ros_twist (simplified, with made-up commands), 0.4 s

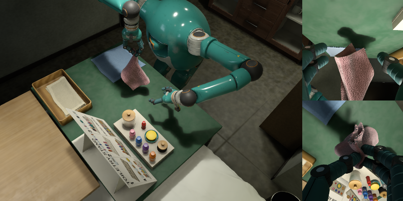R 399 61 275, 0 0 -100, -71 71 0, 0, tips 0 5 141, 12 21 146, -12 21 146. L 400 262 121, -2 -74 -68, 100 -3 1, 80, tips 0 49 145, 12 -48 147, -12 -48 147. Base. Camera 942 719 1057, -43 -40 -81, -73 68 5

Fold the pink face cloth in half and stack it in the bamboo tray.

right_twist: {linear: {x: 0.001, y: -0.005, z: -0.001}, angular: {x: 0.00, y: 0.00, z: -0.50}}
right_gripper: {position: 0.000}
right_thumb: {thumb_x: 0.000, thumb_y: 0.000, thumb_z: 0.000}
right_index: {index_x: 0.000, index_y: 0.000, index_z: 0.000}
right_middle: {middle_x: 0.000, middle_y: 0.000, middle_z: 0.000}
left_twist: {linear: {x: 0.000, y: 0.000, z: 0.000}, angular: {x: 0.00, y: 0.00, z: 0.00}}
left_gripper: {position: 0.080}
left_thumb: {thumb_x: 0.000, thumb_y: 0.000, thumb_z: 0.000}
left_index: {index_x: 0.000, index_y: 0.000, index_z: 0.000}
left_middle: {middle_x: 0.000, middle_y: 0.000, middle_z: 0.000}
cmd_vel: {linear: {x: 0.000, y: 0.000}, angular: {z: 0.000}}
